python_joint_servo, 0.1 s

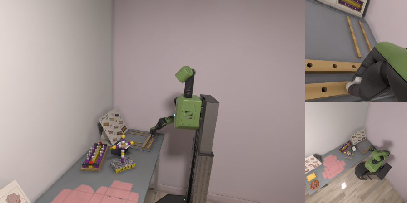R joints -38 50 129 -74 84, 292 -376 46, 1 0 -100, 69 -72 0, 0, tips 15 37 124, 16 57 125, 6 44 64, -10 42 56. Torso joints 736. Base. Camera 283 1361 895, 2 -96 -26, -100 -4 6
arm.servo_j([-0.666, 0.873, 2.253, -1.289, 1.473])
arm.gripper.move(0.000)
arm.move_thumb(0.015, 0.037, 0.124)
arm.move_index(0.016, 0.057, 0.125)
arm.move_middle(0.006, 0.044, 0.064)
arm.move_ring(-0.010, 0.042, 0.056)
torso.move(0.736)
base.move(0.000, 0.000, 0.000)

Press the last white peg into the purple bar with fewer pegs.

arm.servo_j([-0.661, 0.850, 2.236, -1.276, 1.452])
arm.move_thumb(0.016, 0.048, 0.120)
arm.move_index(0.017, 0.046, 0.121)
arm.move_middle(0.006, 0.045, 0.063)
arm.move_ring(-0.010, 0.043, 0.056)
torso.move(0.758)
